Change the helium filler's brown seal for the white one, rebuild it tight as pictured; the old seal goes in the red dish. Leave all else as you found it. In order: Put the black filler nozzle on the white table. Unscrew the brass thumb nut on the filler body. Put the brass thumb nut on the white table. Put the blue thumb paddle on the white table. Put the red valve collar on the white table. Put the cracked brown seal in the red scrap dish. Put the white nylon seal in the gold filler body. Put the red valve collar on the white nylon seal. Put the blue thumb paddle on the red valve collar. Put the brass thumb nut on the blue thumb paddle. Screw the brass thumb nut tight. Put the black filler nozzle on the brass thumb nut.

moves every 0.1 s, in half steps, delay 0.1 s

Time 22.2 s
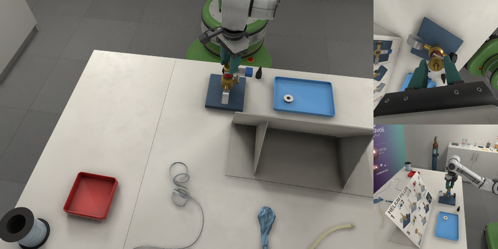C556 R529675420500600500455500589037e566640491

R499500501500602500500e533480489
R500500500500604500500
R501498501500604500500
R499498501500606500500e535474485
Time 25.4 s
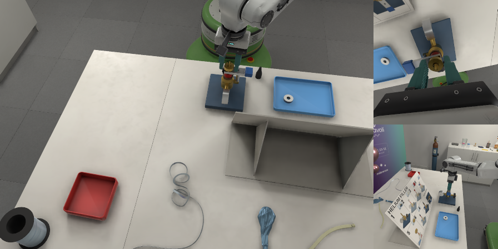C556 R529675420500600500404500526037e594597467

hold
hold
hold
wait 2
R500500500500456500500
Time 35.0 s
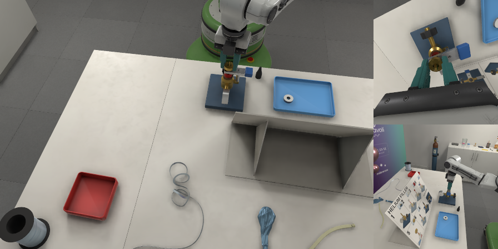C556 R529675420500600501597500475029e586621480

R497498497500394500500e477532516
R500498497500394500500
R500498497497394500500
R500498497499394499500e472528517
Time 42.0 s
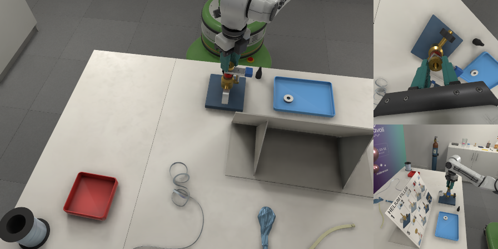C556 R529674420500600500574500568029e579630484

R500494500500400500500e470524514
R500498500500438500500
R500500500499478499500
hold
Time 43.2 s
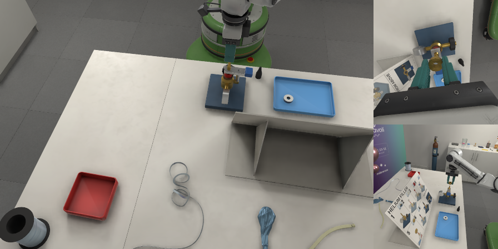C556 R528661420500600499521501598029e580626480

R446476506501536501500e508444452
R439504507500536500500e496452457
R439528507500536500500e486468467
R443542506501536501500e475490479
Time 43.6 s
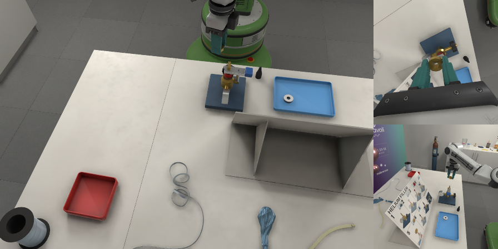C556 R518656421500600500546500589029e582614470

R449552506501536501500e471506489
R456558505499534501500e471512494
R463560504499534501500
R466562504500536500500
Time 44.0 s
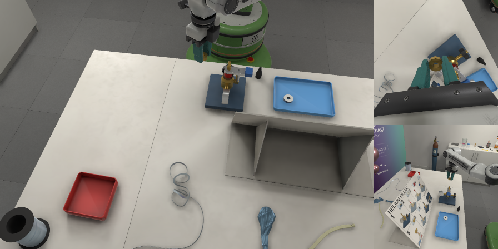C556 R507667422500600500567500574029e576614467

R469564504500536500500
R474566505499536501500
R479568503499536501500
R483568502500536500500
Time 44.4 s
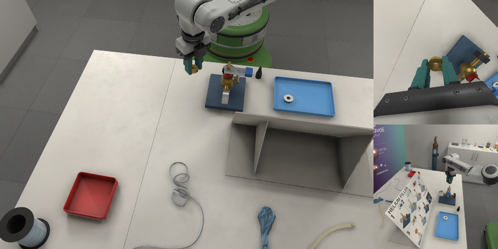C556 R500681423500600500585500553029e570617467

R487568501500534500500
R491564502499532501500
R496550501499526501500
R497536500500520500500
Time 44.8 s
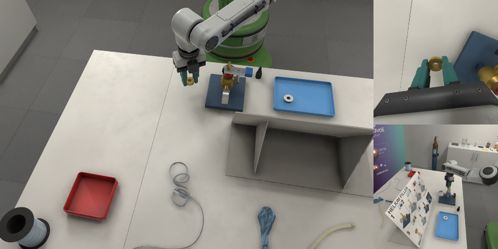C556 R497696423500600500596500529029e565621468

R499520499
hold
hold
hold
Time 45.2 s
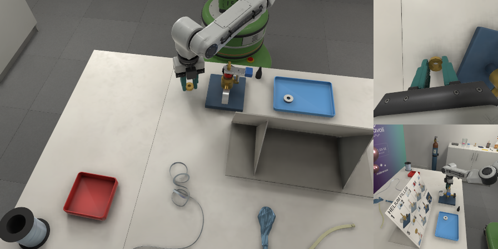C556 R497702423500600500598500521029e563622468

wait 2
R500512503
R500524503
R499524501
R500516500499500499515
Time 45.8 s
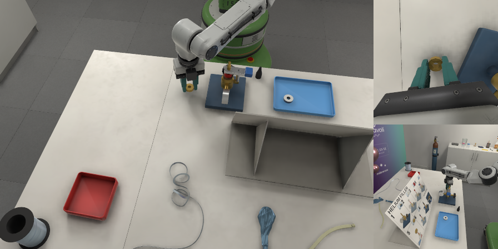C556 R497704423500600501598500521029e562623469

R500510500
hold
hold
hold
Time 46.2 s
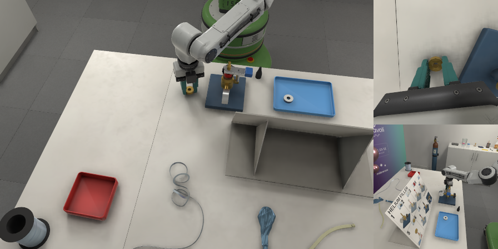C556 R497707423500600500598500521030e561624469

R501498501
hold
hold
hold
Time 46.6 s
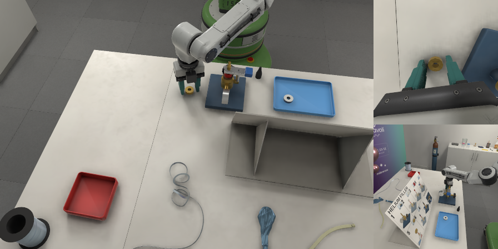C556 R497707423500600500598500521044e561624469

R500484500
R500470500501508501500
R500476500500544500500e511480485
R500492500500582500497e507474480
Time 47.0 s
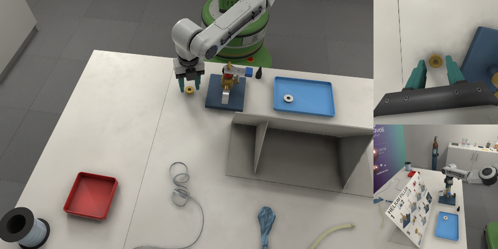C556 R497703423500600500599500515044e562623469

R500500500500602500500e504474480
R500500500500604500500
R500500500500604500500
R500498500500606500500e499476482
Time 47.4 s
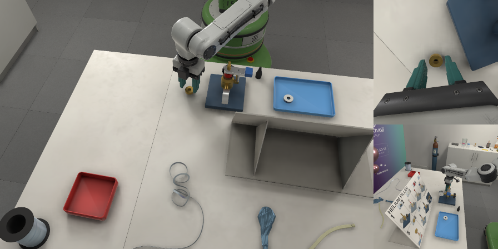C556 R497703423500600500583500444041e563618465

R499498501500606500500
R500498500500604500500
R500500500500604500500e499478484
R503496500501598499500
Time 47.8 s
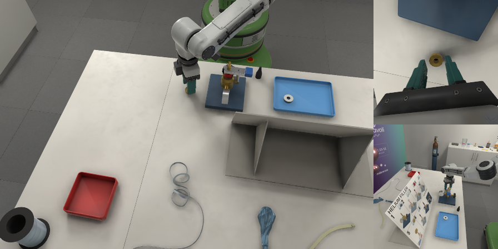C556 R497703423500600500519500402041e563613462

R507480499500562492500
R513460499498522483500
R523442498495502474500
R534430496493500469500
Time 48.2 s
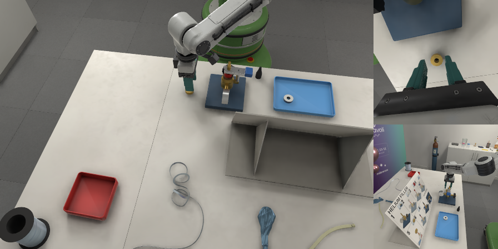C556 R499697423509600499481500402041e563608458

R544426495493500466500e490438468
R551426494493498463500
R557430494493498463500
R560432494494500464500
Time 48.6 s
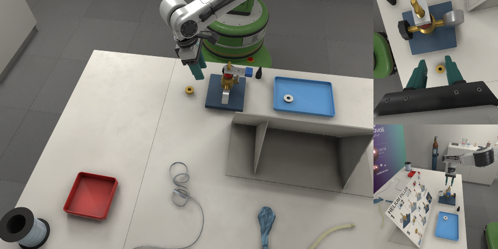C556 R508681422534594494482500402041e561595451

R564436493494500464500
R568442492493498463500
R574454492493498463500e496462490
R574470492493500466500e499470493
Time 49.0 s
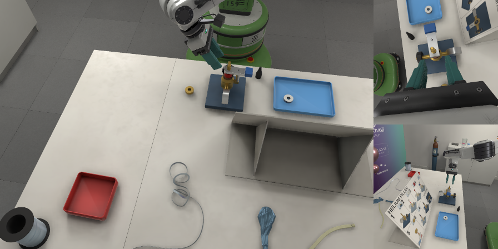C556 R523668420557582489482500402041e561586448

R558490493496500471500
R538508495498500480500
R519510497499500490500
hold
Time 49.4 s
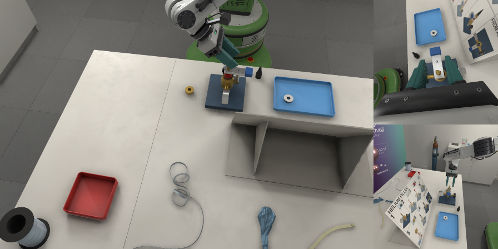C556 R534667419570570487482500402041e560583447

hold
hold
R511510498500498503500
R521520497501498507500
R524530497501498510500
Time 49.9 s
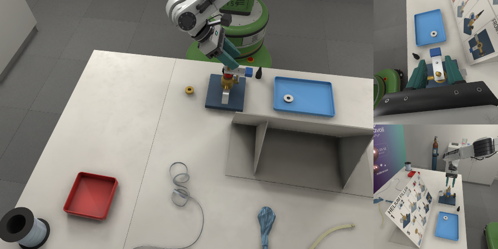C556 R535668419570570487482500402041e560584448

R519536497501498510500
R511532498
R504522499500500503500
R499512501
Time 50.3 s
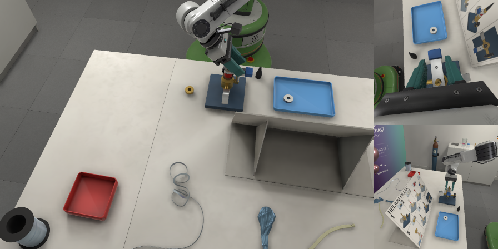C556 R539675418566574489484500401041e565587450

hold
hold
R500498500500500500460
hold
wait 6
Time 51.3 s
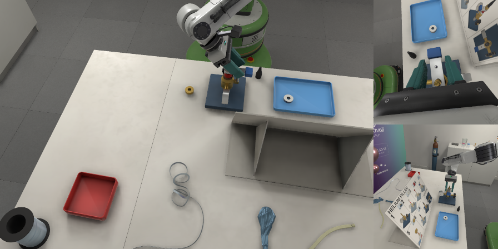C556 R539677418566574489483500401041e565588450

hold
hold
hold
hold
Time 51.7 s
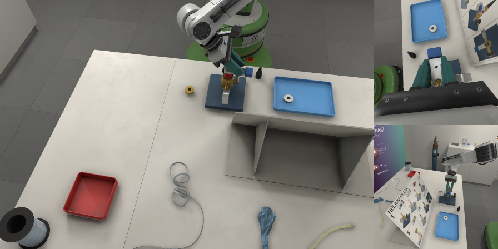C556 R539677418566574489483500401025e565588450

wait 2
R500494500499500493500
R500486500499500487500
R499468501498500489500
R500452500
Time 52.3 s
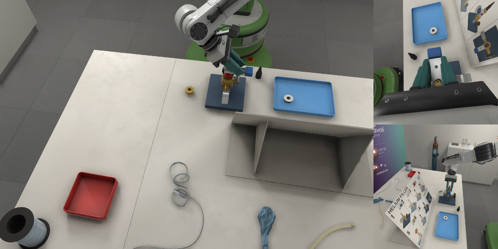C556 R539676418569571488483500401025e563588449

R500438500e509460492
R499430501501502499500e510446491
R487430509501512499500e503434489
R474440521500522500500e489434488
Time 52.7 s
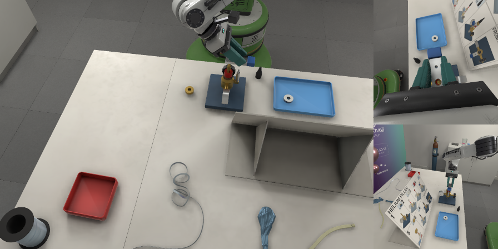C556 R538663418571570487482500402025e564579448

R453464538500530500500
R437492550500534500500
R433518554501536499500
R435534554501536499500
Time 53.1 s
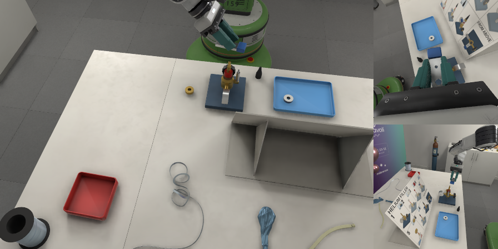C556 R529655425566570473462500407025e560570446

R438550548500536500500
R443560544500538500500e442534499
R450570537500538500500e443540503
R455576533500536500500e444546507
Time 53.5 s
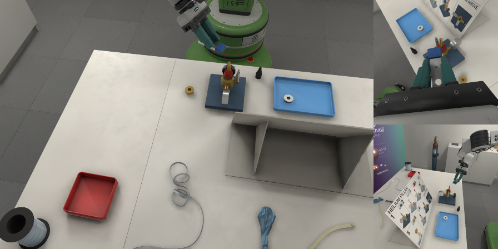C556 R516665435557569456438501421025e548577445

R462584527501536501500e463556513
R468586521500538503500e474560516
R477588513499538501500
R481586509500536500500
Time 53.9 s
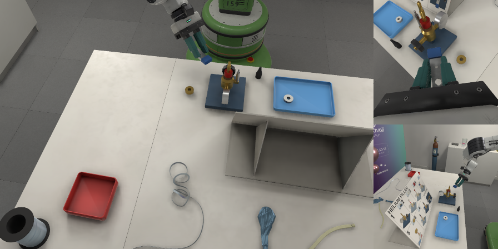C556 R507683441543569442419500441025e539589447

R487570504500528500500
R494550503501520501500
R499526501
R500508500500504500500
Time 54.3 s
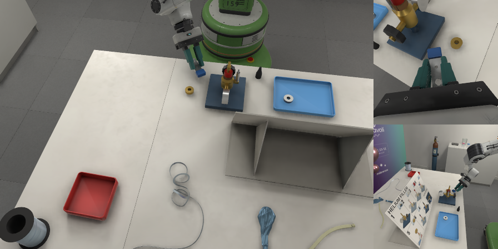C556 R505699442529569434408500460025e535597450

R500500500
hold
R500500500
R500512500e510516507
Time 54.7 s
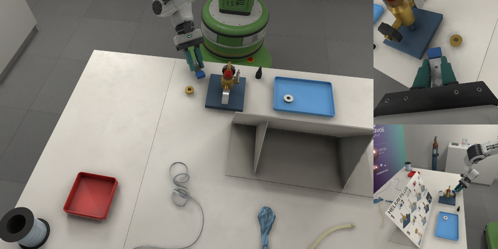C556 R504700442528569434408500461025e535598450

R500526500e519534515
R500526500e515530513
R500518500500500500517
R500508500
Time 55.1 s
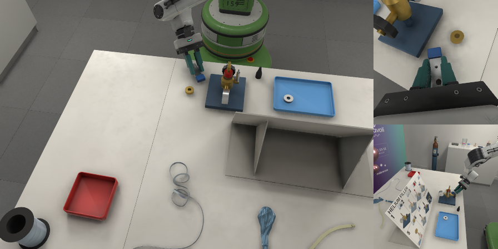C556 R504705442528569434408501461025e538603453

hold
hold
hold
hold
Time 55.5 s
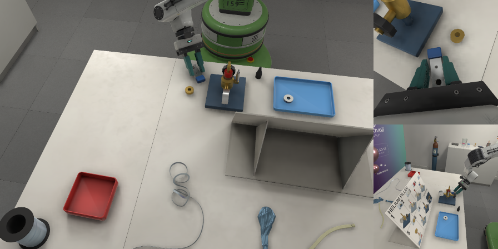C556 R504705442528569434408501461036e537603453

hold
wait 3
R501472499499498501500
R506442497499494501500
R519420485500486500500
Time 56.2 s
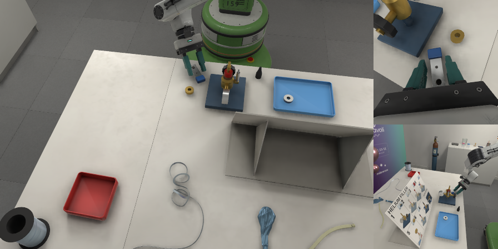C556 R504703442528569434408500461042e538602452

R534410472500480500500
R546410458500476500500
R553416451500476500500
R559424446501476499500e557434488
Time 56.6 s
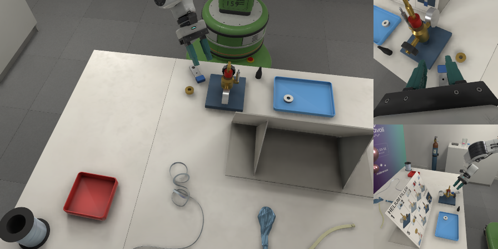C556 R511685437536569438414500449042e547590448

R560434447501478499500e554440494
R552458453500482500500e543458499
R540484464500486500500
R519496480
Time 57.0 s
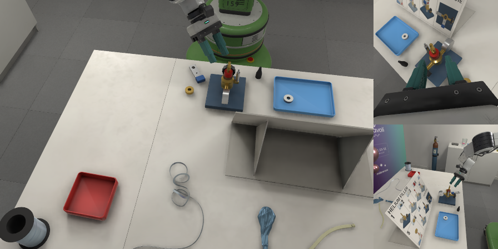C556 R523672426546570445423500436042e559577446

R506498495
hold
hold
R509508489
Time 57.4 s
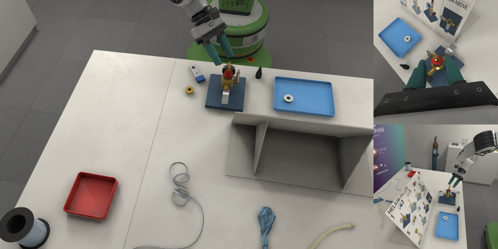C556 R526671423548570447425500434042e561576446

R518518478
R524528476
R519534480
R510532488
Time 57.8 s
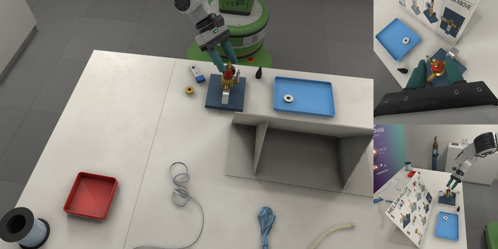C556 R530676419548570447425501434042e563578447

R503524494
R500514500
hold
hold
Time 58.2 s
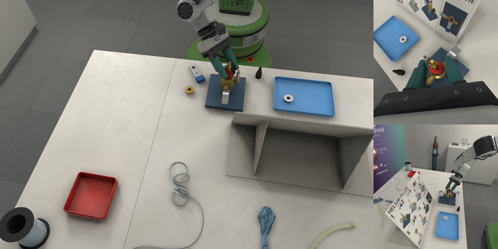C556 R530680418548570447425501434042e562582448

R500498500500500500460
R500498500500500500460
R500498500500500500460
hold
R500500500499500499468
hold
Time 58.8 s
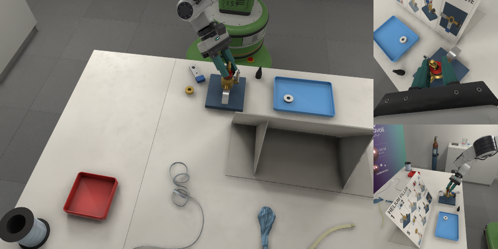C556 R530680418548570447425501434026e562582448

hold
hold
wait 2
R501476501
R501452501
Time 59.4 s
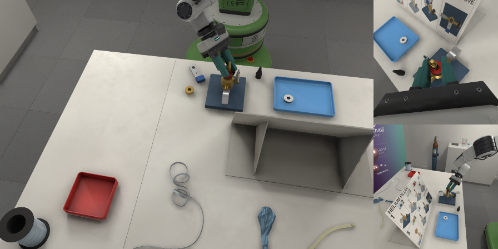C556 R530680418548569446425501434026e562582448

R500434500
R499430501
R499430501500500500500e513444496
R498436504500504500500e507448499
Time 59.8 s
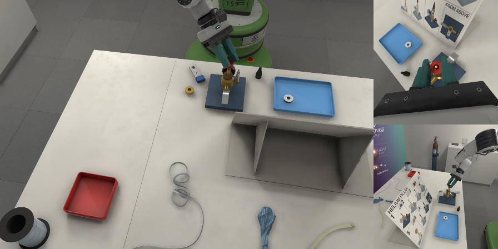C556 R530668418548569446425500434026e565573447

R493462520500508500500
R488494538500510500500
R483528556500516500500
R479554566500520500500
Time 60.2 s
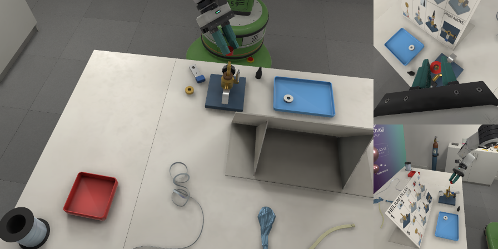C556 R529660422545569444422500438026e566566447

R480572567500522500500
R480578564500524500500
R480582559500524500500
R481584556500524500500
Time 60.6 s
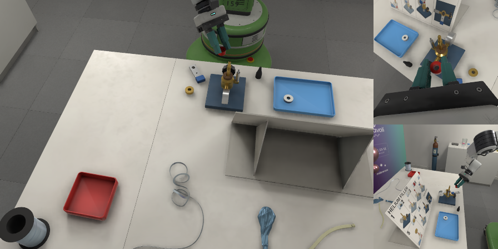C556 R525674436535569437413500451026e561578447

R482588549500524500500e463566510
R487586542500522500500
R490570528500516500500
R494550514501512501500e501540516
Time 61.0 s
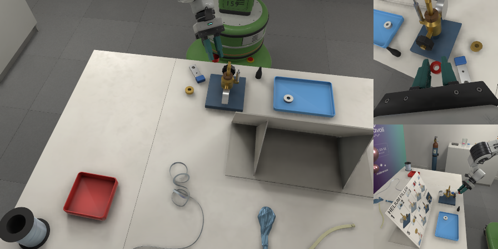C556 R521693446524569432405500467026e553593449

R497526506e509522510
R500508503e507508505
hold
hold
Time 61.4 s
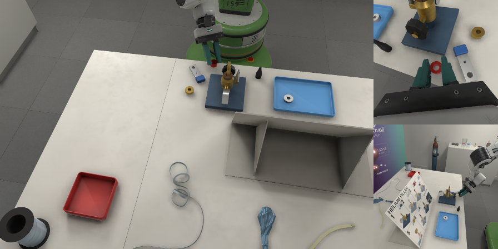C556 R520700448520570431404500473026e553599451

R501512499
R501526499
R500526500e504522510
R499518501500502500515e509520510
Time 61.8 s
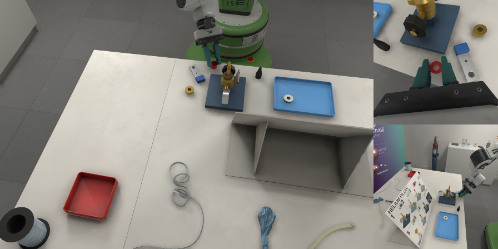C556 R520702448520569431404500472026e553601452

Re508512506
R500502500500500500500
hold
hold
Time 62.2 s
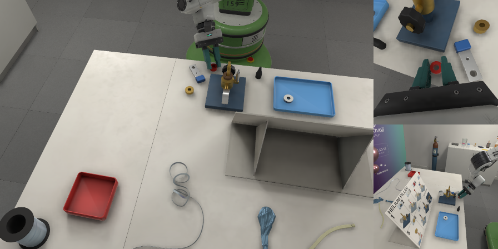C556 R520705448520569431404500473029e554603454

hold
hold
hold
R501470499499496499504
R502440493497490500500
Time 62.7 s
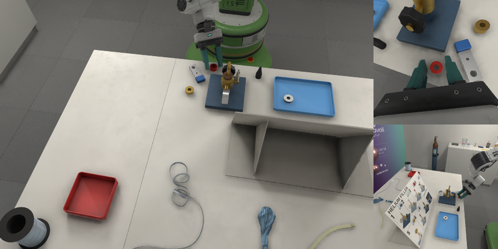C556 R520705448520570431404500473041e554603454

R502418476496480498500
R505408461494470497500
R507406445493464495500
R508412435493464495500
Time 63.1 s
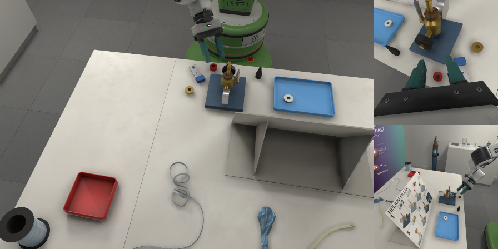C556 R521689444530567432408500460045e557595450

R512424427493464495500
R515442424493468495500
R517474438494474497500
R517502460496482498500
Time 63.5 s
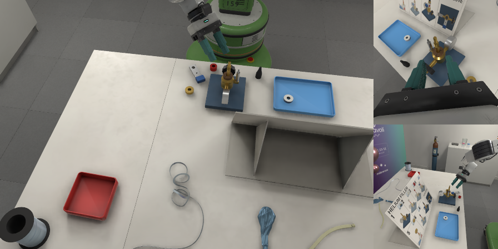C556 R523673429549563440422501438045e560586448

R511510479
R505502493499498499500
R500498500
hold
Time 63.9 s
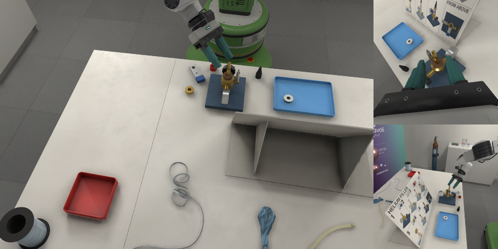C556 R526673423554562443427500431045e560587448

hold
hold
R510508491
R519518480
